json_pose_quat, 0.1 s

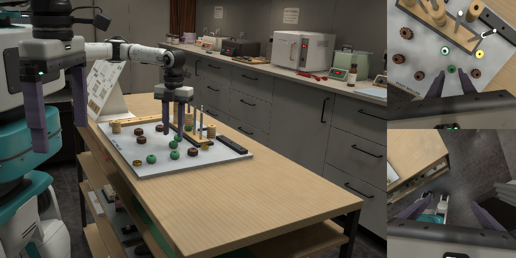R 318 -195 274, 0 0 -100, 0 -100 0, 128. L 381 403 74, 0 0 -100, 98 -21 0, 43. Base. Camera 655 -749 493, -16 93 -32, 98 18 3
{"right": {"position": [0.318, -0.195, 0.274], "rotation": [0.000, -1.000, 0.000, 0.000], "gripper": 0.128}, "left": {"position": [0.381, 0.403, 0.074], "rotation": [0.000, -0.776, -0.630, 0.000], "gripper": 0.043}, "base": [0.000, 0.000, 0.000]}

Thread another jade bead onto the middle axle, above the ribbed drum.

{"right": {"position": [0.317, -0.195, 0.274]}, "left": {"position": [0.381, 0.404, 0.047]}}
